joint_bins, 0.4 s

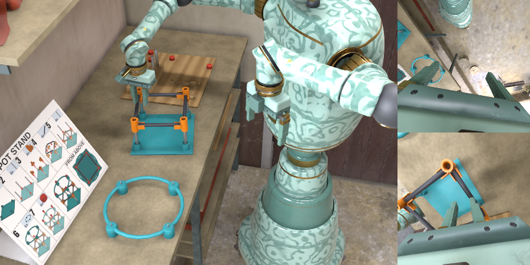R joints 93 46 -102 89 -116 88 -30, 513 -272 160, 3 4 -100, 73 -68 -1, 28. L joints 147 60 -120 131 155 -107 111, 313 253 379, 0 0 -100, -23 97 0, 110. Torso joints 416. Base. Camera 807 1109 1228, -26 -71 -66, -93 37 -4

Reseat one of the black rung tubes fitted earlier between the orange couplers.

130 133 123 120 136 123 62 66 128 128 128 128 128 128 128 255 128 128 128 128
